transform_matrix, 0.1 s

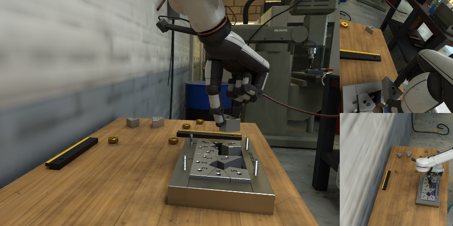R 484 5 113, 0 -4 -100, -66 -75 3, 18, tips 21 40 177, 21 95 178, 9 64 89, -14 61 79, -31 60 72. Base. Camera 520 618 243, 16 -97 -20, -99 -16 1
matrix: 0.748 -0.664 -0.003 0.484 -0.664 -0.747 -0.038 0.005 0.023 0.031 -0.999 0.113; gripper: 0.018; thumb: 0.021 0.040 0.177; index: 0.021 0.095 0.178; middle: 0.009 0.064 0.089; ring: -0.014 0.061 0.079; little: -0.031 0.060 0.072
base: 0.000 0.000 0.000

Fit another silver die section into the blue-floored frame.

matrix: 0.529 -0.849 -0.026 0.478 -0.849 -0.529 -0.007 0.067 -0.008 0.025 -1.000 0.112; gripper: 0.003; thumb: 0.023 0.065 0.170; index: 0.025 0.072 0.171; little: -0.030 0.059 0.073
